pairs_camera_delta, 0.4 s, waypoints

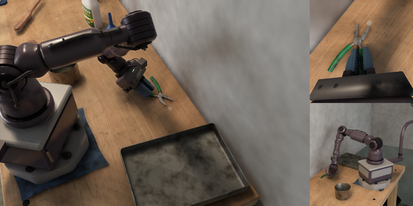R -25 -41 1012, 71 63 31, -35 70 -62, 12. Camera 756, -1 -66 -75

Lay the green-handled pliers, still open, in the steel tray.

position x=+1 y=-6 z=-12 rotation rx=+0.0 ry=+0.0 rz=+0.1 grip=-11
